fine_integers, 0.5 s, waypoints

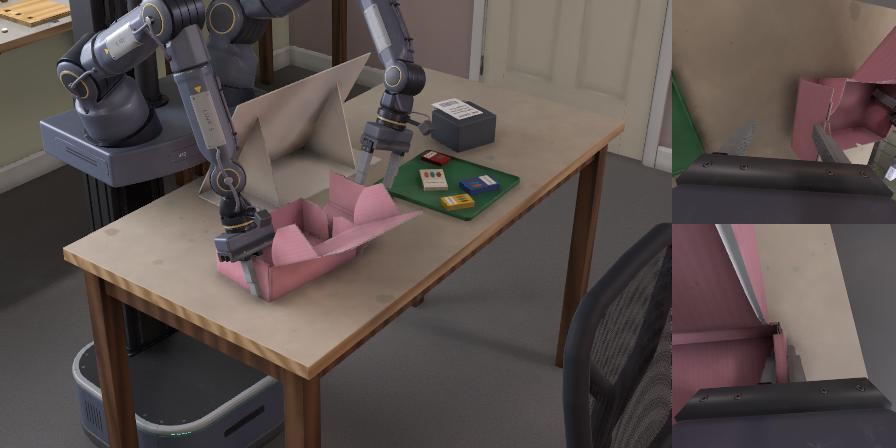R 551 -215 820, 37 -3 -93, -6 -100 1, 9. L 534 143 906, -2 -38 -92, -5 -92 38, 82. Base. Camera 1763 -1328 1897, -58 64 -50, 74 67 0
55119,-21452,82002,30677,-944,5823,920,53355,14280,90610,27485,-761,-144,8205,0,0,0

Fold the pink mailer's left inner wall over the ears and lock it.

55305,-21302,81602,30597,-988,6171,672,52873,4712,89931,27193,-743,-173,8386,-12,8,4
